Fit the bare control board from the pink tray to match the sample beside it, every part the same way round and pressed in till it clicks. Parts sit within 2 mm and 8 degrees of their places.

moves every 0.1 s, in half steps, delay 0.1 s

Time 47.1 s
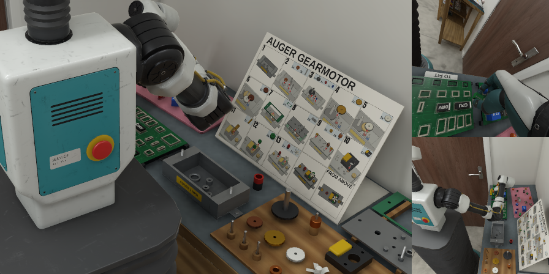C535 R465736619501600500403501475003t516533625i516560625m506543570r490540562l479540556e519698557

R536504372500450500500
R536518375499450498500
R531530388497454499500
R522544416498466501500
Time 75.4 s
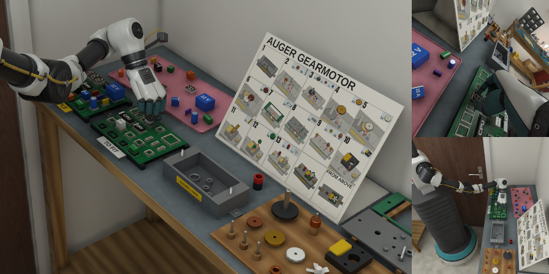C535 R484751620496600502563504422008t515530624i516562625m507544570r490540563l478540556e427696570

R497504499
hold
hold
hold
Rt500503499i500497499r500500499
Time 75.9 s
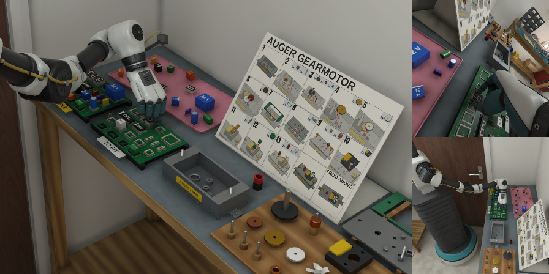C535 R484752620496600502563504422008t515530624i516562625m507544570r490540562l478540556e427696570

R497496499t500501500i500499500
R497494499t500499500i500501500r500500501
R497492499t500497500i500503500r500500501
R497484499t500496500i500504500
R496476500
R491472504499500498500i500503500m500500502r500500501l500500501
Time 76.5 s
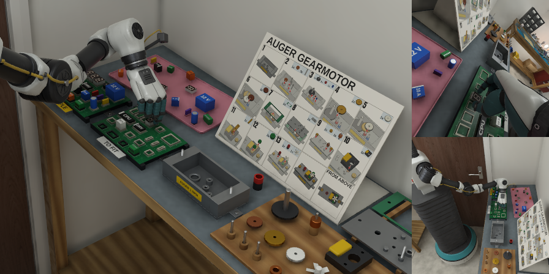C535 R484749620496600502563504422013t515526624i516566626m507544570r490540563l478540556e427696570

R484476512498500496500i499502500r500500502l500500502
R479490517497500495500
R479502517495500494500m499500502r500500502
R486510509
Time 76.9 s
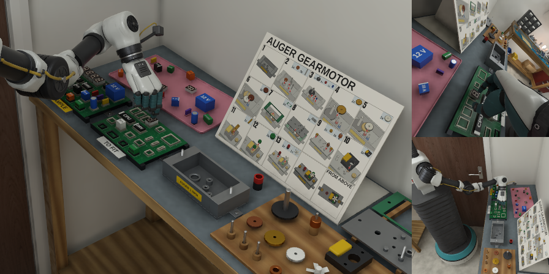C535 R481748623499600500563500422015t515526624i515568626m507544572r490540565l478540558e424694573

R493508503m500500502l501499501
R496512497
R496516497501498502500m500500501
R495520498
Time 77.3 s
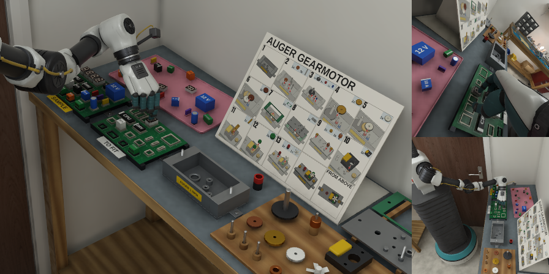C535 R480749623501600500563499422015t515526624i515567625m506544574r490540566l479539559e424693574

R493526499
R491532500500498504500
R491536500
hold
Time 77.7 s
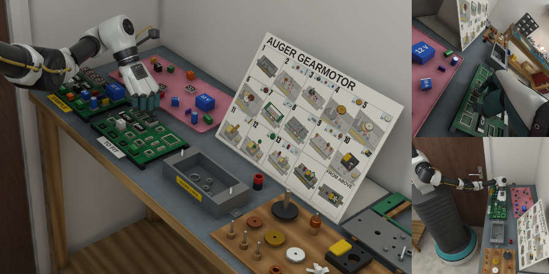C535 R480750623502600499563498423015t515526624i515567625m506544574r490540566l479539559e424692575

R491536500
R491536500
hold
Ri501501502
R493524499
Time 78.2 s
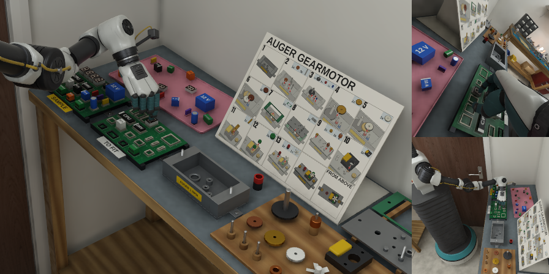C535 R480750623502600499563498423015t515526624i515567625m506544574r490540566l479539559e424691575

R496502497503500505500
R502488495502498504500
R507480488504490503500
R517466476503478501500t500504500i500494499
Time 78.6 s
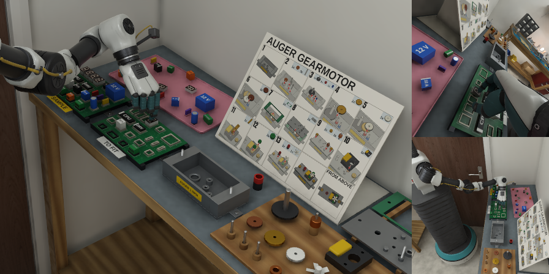C535 R481748623500600499565499424015t515526624i516568626m506544574r490540566l479539559e424695572

R529452458501462502500t500503500i500497499
R539450446500452500500i499498499
R542464444500448500500
R536484454500454500500
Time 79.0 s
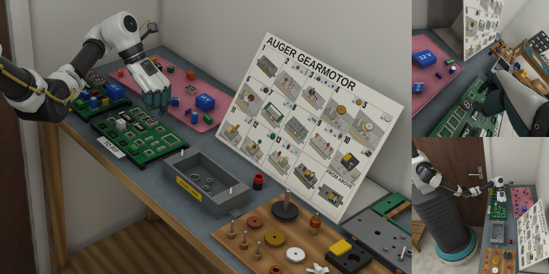C535 R488740613500600500585500447011t515528624i515565625m506544574r490540566l479539559e428706557

R525498468500466500500
R512504483500482500500
hold
hold
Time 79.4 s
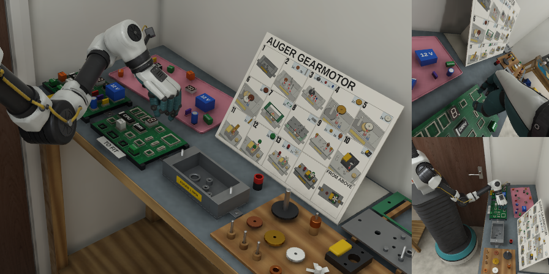C535 R492741609500600500592500462011t515528625i515565625m506544574r490540566l479539559e431709549

hold
B500498502
B499494508
B497487517
